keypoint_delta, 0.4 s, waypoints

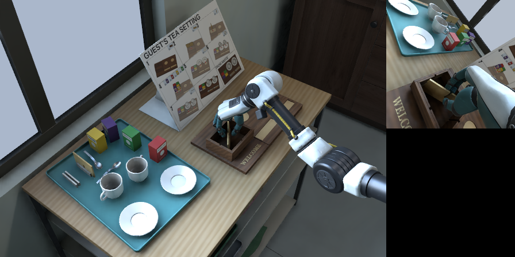R 101 997 930, 0 100 0, -100 0 7, 16, tips 15 31 124, 23 62 125, 7 62 125, -10 40 66, -22 39 60. Base. Camera 1061, -1 72 69, 100 1 0

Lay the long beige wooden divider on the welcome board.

R499500500491500500511500499t500505500i500494500m500494500r500500500l500500500 B500500500
